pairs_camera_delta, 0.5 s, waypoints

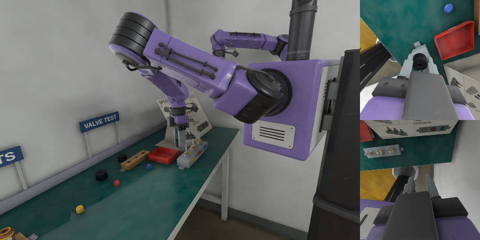R 212 -214 972, 5 96 28, 41 -27 87, 31. L -1 94 763, 5 96 26, -41 -22 88, 36. Base. Camera 419, -5 -96 -27

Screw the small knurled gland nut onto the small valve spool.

R: position x=+0 y=+0 z=+0 rotation rx=+0.0 ry=+0.0 rz=+0.0 | L: position x=+28 y=+14 z=+37 rotation rx=+0.8 ry=+0.2 rz=-0.2 grip=-11 | base forward=+0 left=+0 turn_left=+0.0
